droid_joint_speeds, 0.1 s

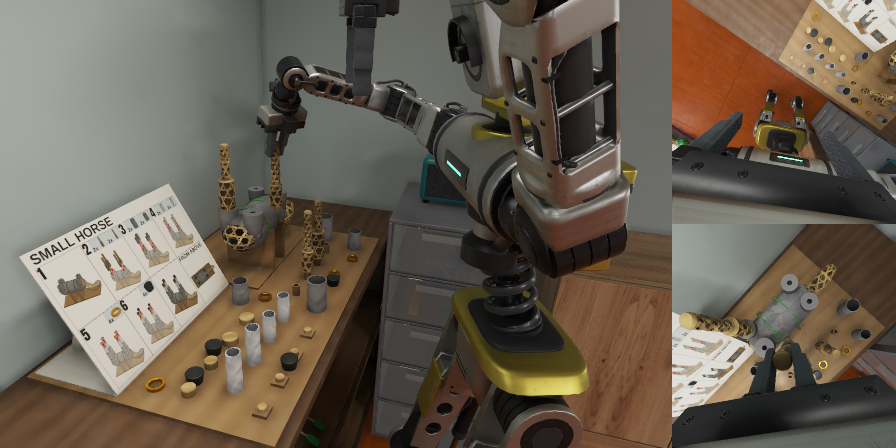R joints 102 81 -87 104 -106 99 72, 422 -481 345, 23 -29 -93, -80 -61 0, 21. L joints 155 22 -101 91 -30 104 -109, 274 56 582, 0 0 -100, 0 -100 0, 110. Torso joints 465. Base. Camera 333 674 648, -6 -92 -40, -100 5 3

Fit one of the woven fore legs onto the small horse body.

[0.23, -0.24, -0.13, -1.04, -0.05, -0.12, -0.80, 0.85, 0.00, -0.01, 0.00, -0.01, 0.00, 0.00, 0.00, 0.00, -0.001, 0.000, 0.000, 0.00]
